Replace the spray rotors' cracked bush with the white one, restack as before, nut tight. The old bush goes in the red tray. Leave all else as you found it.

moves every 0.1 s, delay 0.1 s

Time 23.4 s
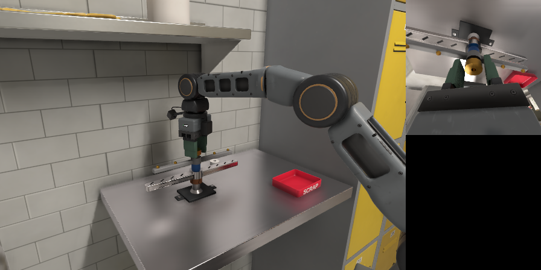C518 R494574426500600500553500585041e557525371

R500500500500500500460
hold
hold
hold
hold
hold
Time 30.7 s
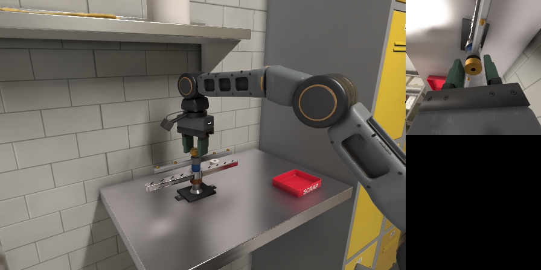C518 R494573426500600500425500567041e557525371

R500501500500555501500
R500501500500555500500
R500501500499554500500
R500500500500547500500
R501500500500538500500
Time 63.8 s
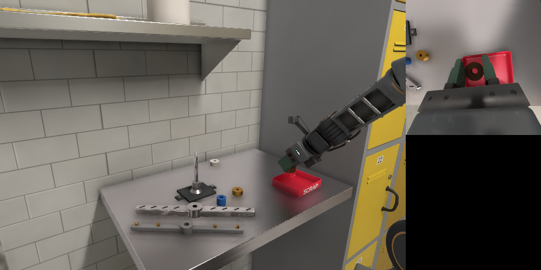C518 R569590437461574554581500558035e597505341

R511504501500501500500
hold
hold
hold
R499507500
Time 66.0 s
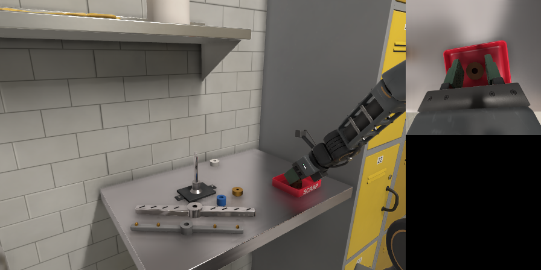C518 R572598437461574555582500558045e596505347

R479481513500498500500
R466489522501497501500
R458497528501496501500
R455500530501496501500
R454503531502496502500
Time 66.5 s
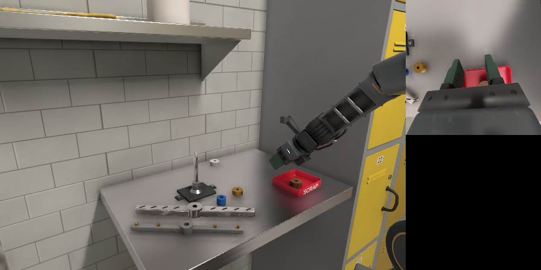C518 R557590448458573554579500561045e593507355

R454505531502496502500
R455505530502495502500
R455506530502495502500
R455506530502496502500
R455506530502496502500
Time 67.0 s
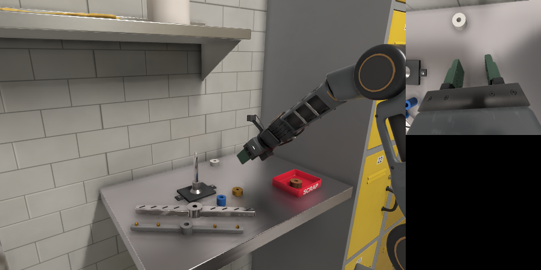C518 R532593465452570552574500568045e582516374

R457505528502496501500
R462504525501497501500
R472503520501498501500
R481502514
R491500507
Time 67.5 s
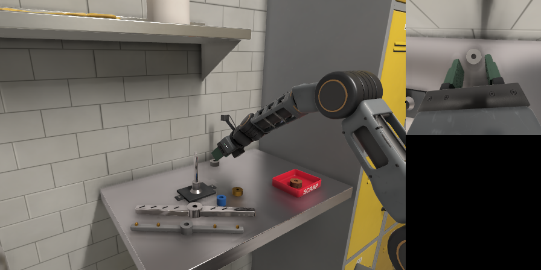C518 R513595478448569551570500572045e573526385

hold
R500499500
hold
R499501501500500500511
R496504504
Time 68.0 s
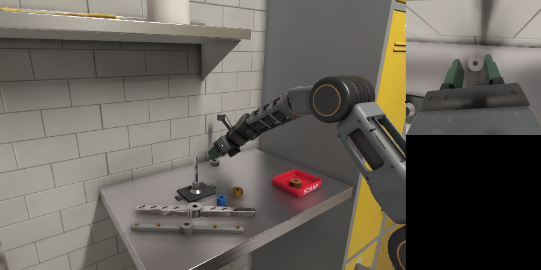C518 R511595479448568551570500572045e572527385

R494508506
R494511506
R496512505
R498513502
R500511501
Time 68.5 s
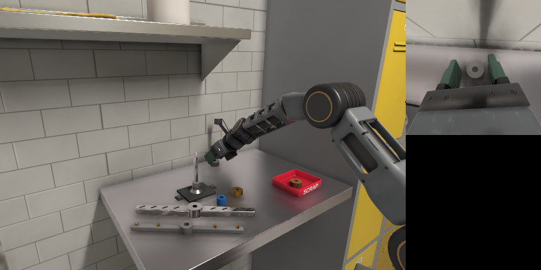C518 R509601482448568551570500572056e570531389

R500507500
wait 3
R500500500500500500460
R500500500500500500460
R500500500500500500460
hold
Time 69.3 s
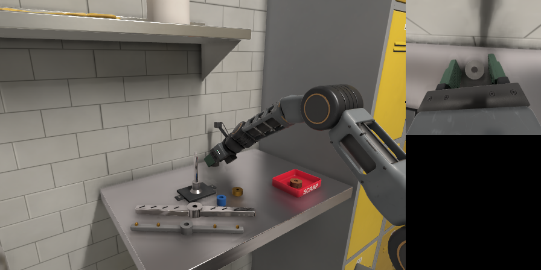C518 R509602482448568551570500572052e570532389

R501500500500500500460
R501500500500500500460
R500500500500500500465
hold
R499495499
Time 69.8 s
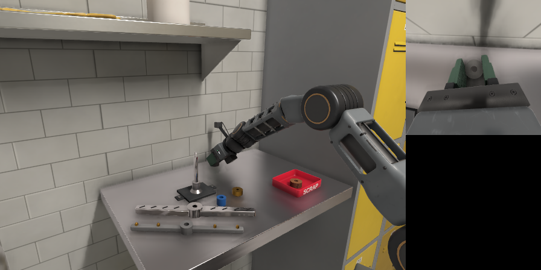C518 R509602482448568551570500572033e570532389

R499487498
R498478492
R495470482
R492465472
R490463467
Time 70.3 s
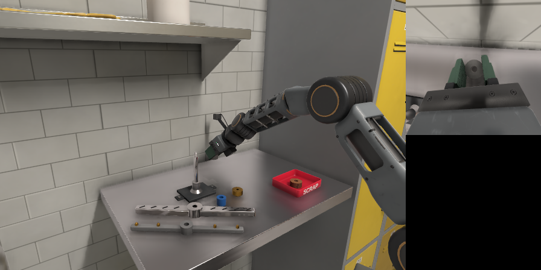C518 R507592477448568551570500572033e571527385

R489464464500496500500
R488465461500491500500
R487467459499487500500
R486470457499485500500
R486473456500485500500
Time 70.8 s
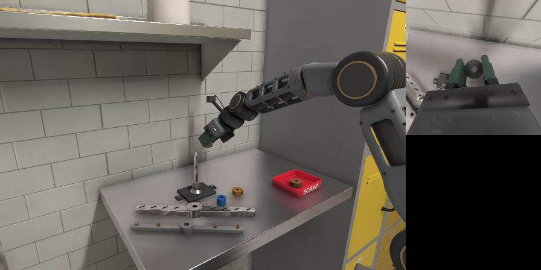C518 R500571453440568542557500582033e576514367

R486477453500484500500
R486482453500485500500
R486489456500486500500
R488498465499489500500
R492507477499494500500
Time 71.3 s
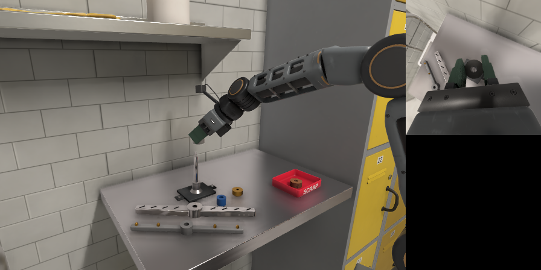C518 R493564430432568525535500594033e580509356

R496508489
R499504496500499500500
hold
hold
hold
R500507500
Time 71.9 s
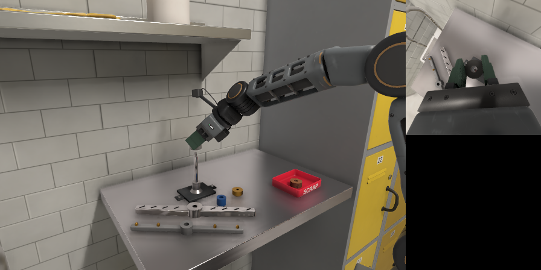C518 R492566427431568524533500595033e580509355

R500514500
R500519500
R501522500
R500530500
R500536501
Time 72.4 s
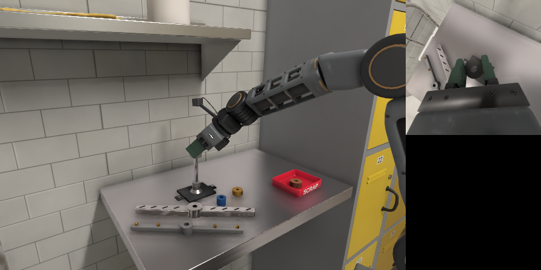C518 R492575427431568524533500594033e578510358

R500537501
R500534501
R500525500
R499515500
R500507501
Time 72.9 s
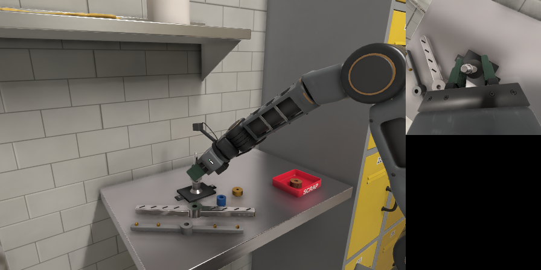C518 R492592427431569524533500594033e574513363

hold
hold
R500500501501500500527
hold
hold
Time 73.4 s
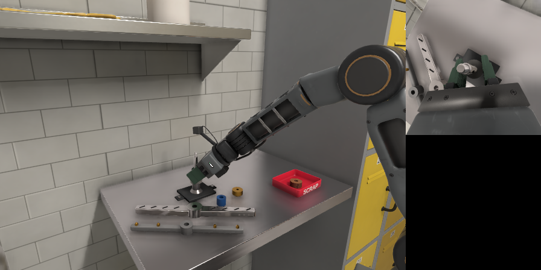C518 R492593427431568524533500595033e574513363

R500500501500500500500
hold
hold
hold
hold
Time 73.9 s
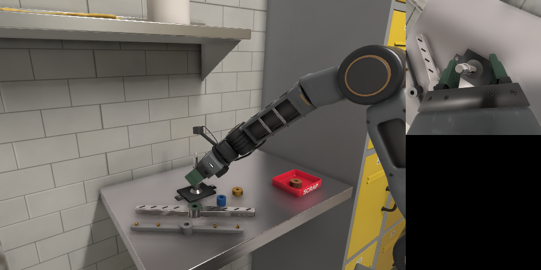C518 R492593427431568524533500595060e574513363

R500499499
R505495498
R511490496
R517485492500499500500
R521483487499498499500
R520489478499494497500
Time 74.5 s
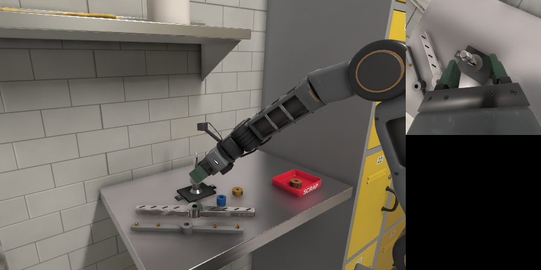C518 R498588424431568523532500595060e580509357

R514499468499491495500
R499509462498489493500
R486514461498488493500
R479515465499488493500
R478512472499490495500
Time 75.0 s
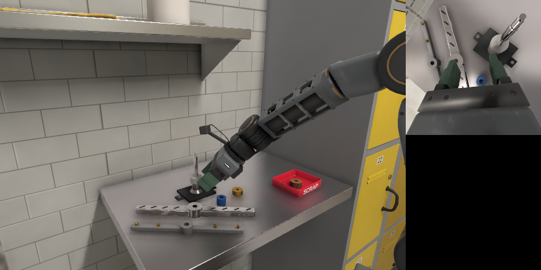C518 R500590408435575511516500599060e582508352

R482508480499494497500
R489505486500497498500
R495502493
hold
hold
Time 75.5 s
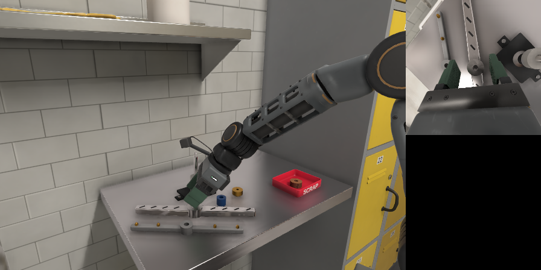C518 R492594398439579504506500600060e578509352

hold
R500504500
R501510500
R500516500
R500518500
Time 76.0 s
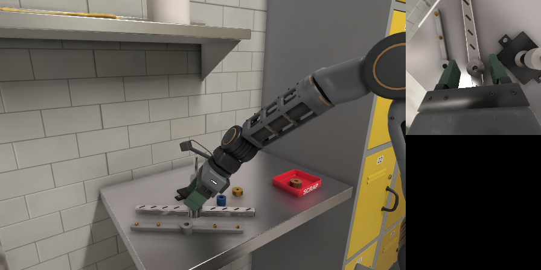C518 R492597398439579504506500600060e576510354

R500516500
R500510500
R500505500
hold
hold
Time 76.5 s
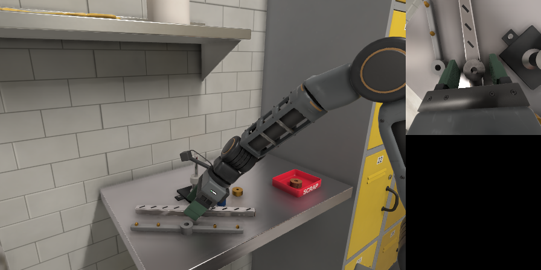C518 R492602398439579504506500600060e574511355

hold
R500500500500500500460
R500500500500500500460
R500500500500500500460
hold
R500500500500500500460
R500500500500500500460
R500500500500500500490
